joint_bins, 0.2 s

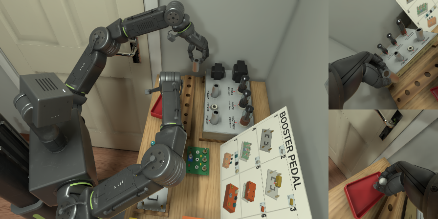R joints 120 8 -98 82 123 -54 -6, 466 142 77, 0 0 -100, 22 97 0, 12, tips 14 27 104, 20 52 105, 4 52 105, -9 36 47, -18 35 43. L joints 131 28 -112 55 126 -73 -9, 620 175 195, -1 0 -100, -83 56 0, 19, tips 13 -21 105, 20 -53 106, 5 -51 104, -8 -36 47, -18 -35 43. Torso joints 504. Base. Camera 274 -488 809, 18 60 -78, 94 -33 -4

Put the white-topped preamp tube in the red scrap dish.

126 129 127 131 126 132 129 1 127 125 130 128 128 128 128 128 128 128 128 128 128 128 128 128 128 128 128 128 128 128 10 128 128 128 128 128 128 128 128 128 128 128 128 128 128 128 128 128 128 128
